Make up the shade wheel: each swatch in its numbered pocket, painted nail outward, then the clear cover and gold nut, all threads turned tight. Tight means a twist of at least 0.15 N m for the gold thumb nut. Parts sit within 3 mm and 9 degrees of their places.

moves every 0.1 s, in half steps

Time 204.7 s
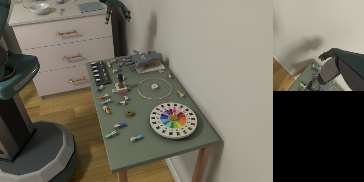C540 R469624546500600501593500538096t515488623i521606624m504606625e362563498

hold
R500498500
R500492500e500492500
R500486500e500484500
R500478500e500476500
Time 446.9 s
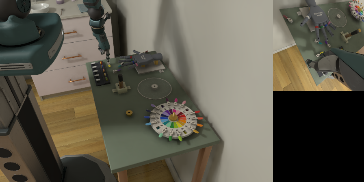C540 R444661530464580548549560437014t555545616i523615620m505534582e434521486

Ri501508495
Ri501508495
Rt499501500i501507495
Rt499502499i501507495
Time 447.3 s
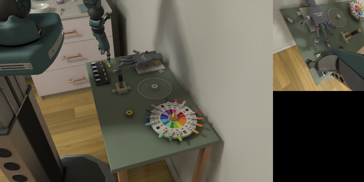C540 R444661530464580548549560437018t555545616i524623615m505534582e434521486

Ri501507495
Ri500507494
R503500497t500501499i500507495
R508500492500502500500
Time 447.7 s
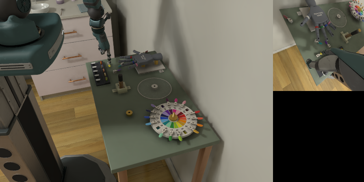C540 R445661530464580548549560437020t554547615i524630611m505534582e434521486

R515500487500504500500
R520500480500506500500
R527502473500508500500
R531508470500510500500
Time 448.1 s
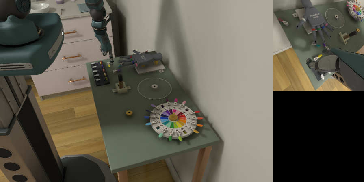C540 R448661527465580549546560435021t554548615i524633608m505534582e437520485

R526518476500508500500
R516526483500506500500
R508526492
R502522496
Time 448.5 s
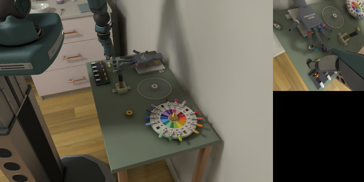C540 R453665522468580551543560433021t555548615i524633608m505534582e441524484

R503512493
R505504485
R507498479
R511498476
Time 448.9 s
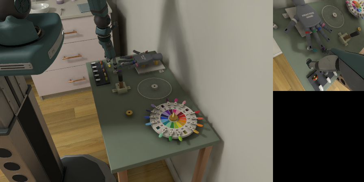C540 R454667520468580551543560433021t555548615i524633608m505534582e442524484

R514500473
R515500476
R517500477
R516500479
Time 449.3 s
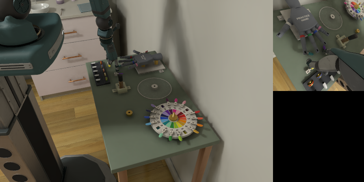C540 R456667515468580551543560433021t555548615i524633608m505534582e446523482

R514500484
R512500488
hold
hold
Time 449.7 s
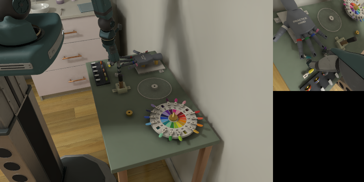C540 R459667512468580551543560433021t555548615i524633608m505534582e448523481

hold
hold
R499490502
R494478504
R482472505500496500500
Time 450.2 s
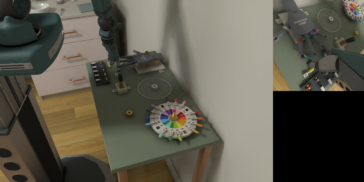C540 R459665512468580551543560433021t555548615i524633608m505534582e447521480

R469472506500492500500
R459480508500490500500
R456492511500488500500
R465502509500490500500
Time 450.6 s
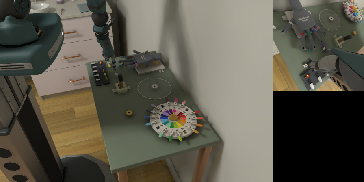C540 R451661514465580549547560436021t555548615i524633608m505534582e441517481

R478506506500494500500
R490506502
hold
hold
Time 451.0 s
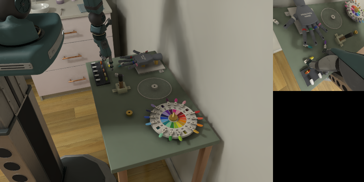C540 R448662515463580548549560437021t555548615i524633608m505534582e440518483

R500500500
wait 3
Ri498489508
Ri498488509
Ri498483511
Ri500482509
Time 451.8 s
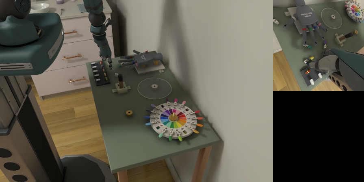C540 R448662515463580548549560437015t555548615i523621617m505534582e440518483

Ri503481508
Ri503480507
Ri501480505
Ri499480503
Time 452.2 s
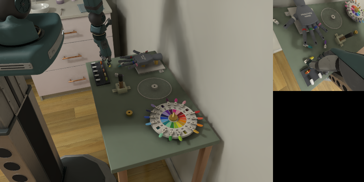C540 R448662515463580548549560437002t555548615i525596627m505534582e440518483

Ri498480502
Ri498480500
Ri498480498
Ri498480497
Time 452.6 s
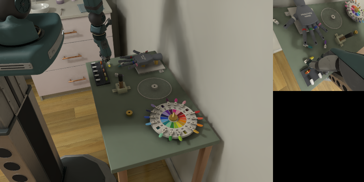C540 R448662515463580548549560437000t555548615i523570628m505534582e440518483

Rt500501500i498481495
R501494498500496500500t500499501i499483495
R503486499500492500500t501497502i499489496
R505486498500480500500
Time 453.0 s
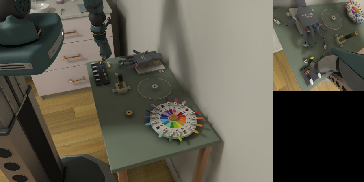C540 R448660515462580547551560439000t555547616i521549622m505534582e440517482

R509490495500466500500
R515494496500452500500
R517494497500442500500
R519496495500430500500
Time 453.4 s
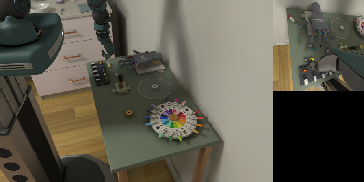C540 R450659513449580532568560458000t556545617i520548622m505534582e442516480

R519496495500418500500
R519498495500412500500
R518500495500410500500
R518500495500408500500
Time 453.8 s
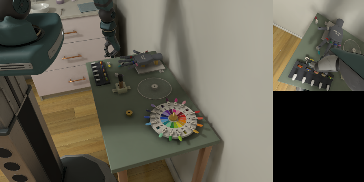C540 R454658511440580496580560506000t556545617i520548622m505534582e446517479

R517500497500406500500
R515500496500404500500
R513500495500404500500
R511500494500402500500
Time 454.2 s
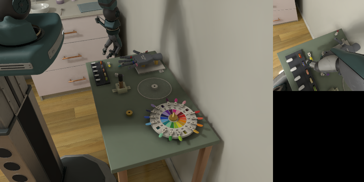C540 R458658509457580458558560555000t556545617i520547622m505534582e447519479

R510500491500402500500
R510500491500402500500
R509502489500400500500
R508504486500400500500
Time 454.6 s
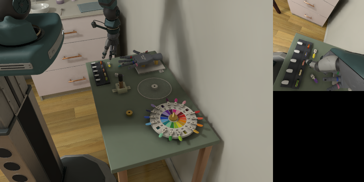C540 R461659506495580440506560580000t556545617i520547622m505534582e447520480

R509504484500402500500
R509506484500402500500
R511508485500402500500
R512514483500410500500
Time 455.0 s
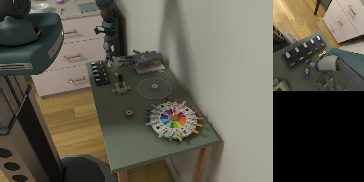C540 R465660504532580449458560568000t556545617i520548622m505534582e446520481

R510520483500420500500
R510532487500436500500
R507542490500454500500
R504542495500476500500
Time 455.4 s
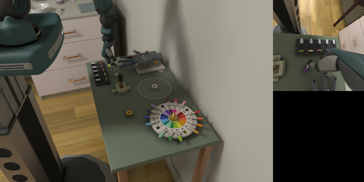C540 R468665502553580472429560537000t556545617i520547622m505534582e447524482

R501534498500492500500
R500520500
R498510499
R500502500
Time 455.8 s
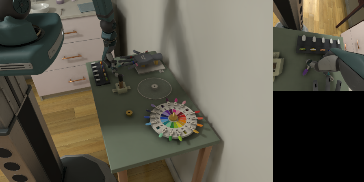C540 R468672501555580476427560532000t556545617i520547622m505534582e448529483

hold
hold
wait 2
R505500498500498500500t500499500
R508504497
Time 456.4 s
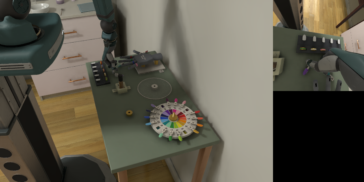C540 R469672501555580476427560532000t556545617i520547622m505534582e448529483

R511514496500498500500
R509524495500498500500t500499500
R502524495t500499500
R498516495
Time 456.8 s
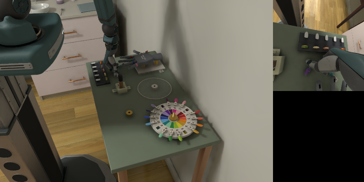C540 R470676500556580477426560531000t556544617i520547622m505534582e450533483

R498508495
hold
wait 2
Rt497502501
hold
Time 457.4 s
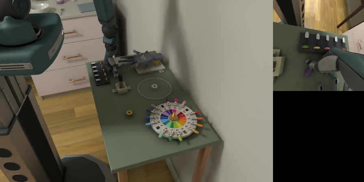C540 R470677500556580477426560531000t555544617i520547622m505534582e450533483

hold
Rt497500501
Rt497499501
hold
Rt497500501
Rt497502500
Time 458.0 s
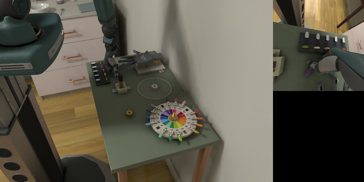C540 R470677500556580477426560531000t550544619i520547622m505534582e450533483

Rt497503500
Rt497502500
Rt497502500
Rt497501500
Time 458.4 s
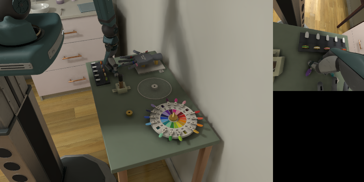C540 R470677500556580477426560531000t546547619i520548622m505534582e450533483

hold
Rt498500500i500501500
Rt498501500
R499494497
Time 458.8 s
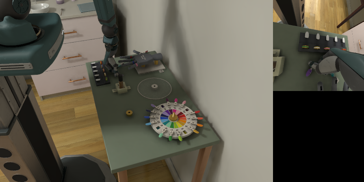C540 R470677500556580477426560531000t545547619i520548621m505534582e450533483

R499486497t499502499i500499500
R500476500t499503499
R501464498
R503450497500506500500
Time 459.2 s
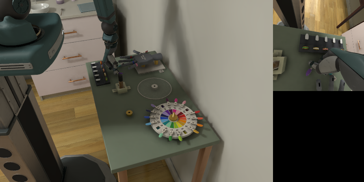C540 R469673500556580477426560531000t545548618i520548622m505534582e449529482

R507442490500514500500
R519438478500536500500
R531442464500562500500
R543456453499582502500
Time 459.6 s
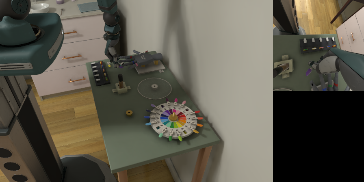C540 R473659495548580464437560549000t545548618i520548622m505534582e451517476

R548470445499594502500
R553482440500602500500
R555488439500606500500
R554492437500606500500
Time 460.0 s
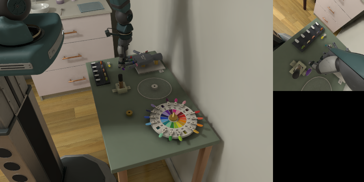C540 R482655481511580441486560579000t545548618i520548622m505534582e461514466

R555494435500606500500
R554496432500606500500
R554496432500606500500
R552498431500606500500
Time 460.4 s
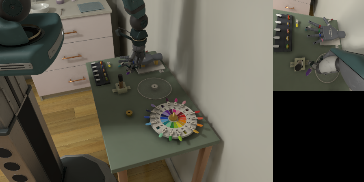C540 R492654467466580450545560566000t545548618i520548622m505534582e471513453

R551498429500606500500
R550500426500606500500
R548502425500604500500
R546502426500604500500
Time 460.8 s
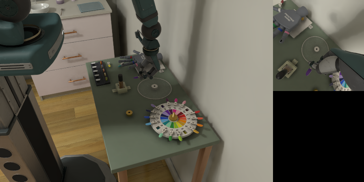C540 R501654455442580483576561522000t545548618i520548622m505534582e478513439

R543504427500602500500
R541506426501602498500
R539508427501600498500
R536512433500592500500
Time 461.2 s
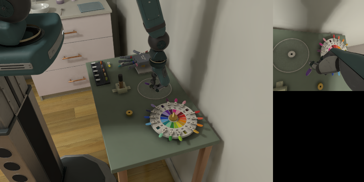C540 R510655441446580528571560463000t545548618i520548622m505534582e482514425

R533516440500584500500
R527528449500570500500
R520536461500556500500
R512540477500534500500
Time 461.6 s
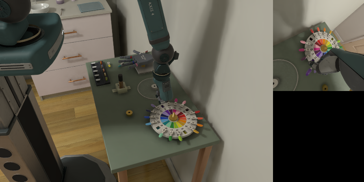C540 R518660429472580554536560429000t545548618i520548622m505534582e486519417

R507538490500516500500
R502530496
R498522499
R500512500
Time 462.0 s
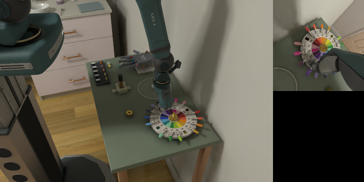C540 R519666428476580555531560426000t545548618i520548622m505534582e488525417

hold
hold
hold
R500500500
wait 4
R499502502500498500500
